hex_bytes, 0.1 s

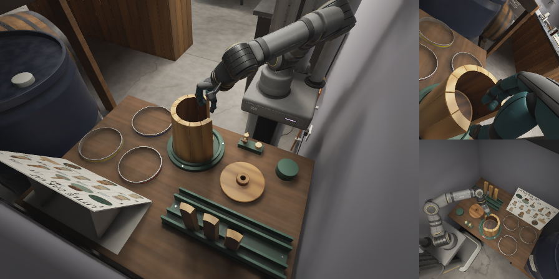R 0 475 513, 3 100 -6, -63 6 78, 32, tips 13 17 104, 20 61 105, 5 61 105. Base. Camera 1557, 1 78 63, 100 -2 0

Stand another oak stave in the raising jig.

82479377782E84275E99A800800800800800800800800800800800800
